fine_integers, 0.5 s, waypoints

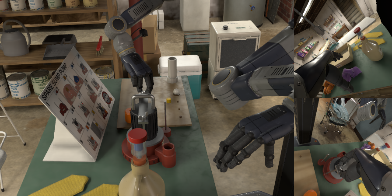R 508 -110 204, 0 0 -100, -49 87 0, 16, tips 10 32 123, 23 57 124, 6 69 126, -10 41 58, -21 40 52. L 390 429 310, 26 8 -96, -96 1 -26, 96, tips 15 12 123, 21 -106 124, 4 -106 125, -13 -107 122, -28 -104 102. Base. Camera 670 916 789, -14 -85 -51, -98 19 -5
50829,-10979,20352,-8000,30375,68,1575,1018,3201,12281,2310,5674,12358,614,6877,12636,-995,4055,5762,-2133,4030,5228,38983,42903,31036,-20386,20455,-1882,9600,1509,1199,12309,2107,-10566,12423,400,-10620,12530,-1251,-10690,12154,-2811,-10438,10221,0,0,0

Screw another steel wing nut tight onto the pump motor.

50675,-11274,20384,-2095,31341,-19,110,1590,3919,12107,2272,5677,12326,592,5864,12303,-997,4117,5685,-2092,4070,5148,38909,42867,31088,-20371,20440,-1867,9600,1509,1199,12309,2107,-10566,12423,400,-10619,12530,-1251,-10691,12154,-2811,-10438,10221,-28,6,-1
